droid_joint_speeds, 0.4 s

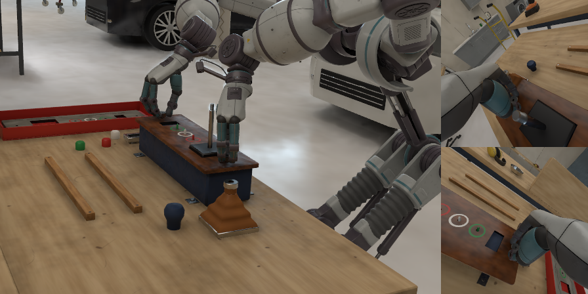R joints 139 39 -110 119 -121 64 -100, 711 -37 123, 0 1 -100, 98 18 0, 15, tips 22 39 153, 30 75 155, 6 76 154. L joints -16 130 37 124 75 -88 137, 641 356 123, 0 1 -100, -31 -95 -1, 15, tips 22 -40 153, 30 -76 154, 5 -75 154. Torso joints 348. Base. Camera 1107 1713 606, -30 -90 -31, -95 30 6

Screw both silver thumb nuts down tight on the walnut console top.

[-0.05, -0.44, 0.07, -0.24, 0.31, 1.16, 1.65, 1.00, 0.001, 0.003, 0.002, 0.001, -0.004, 0.000, -0.001, -0.004, 0.000, 0.30, -0.57, -0.23, 0.25, -0.70, 0.85, -1.72, 1.00, 0.000, -0.003, -0.002, 0.000, 0.004, -0.003, 0.001, 0.002, -0.002, -0.001, 0.000, 0.000, 0.000]
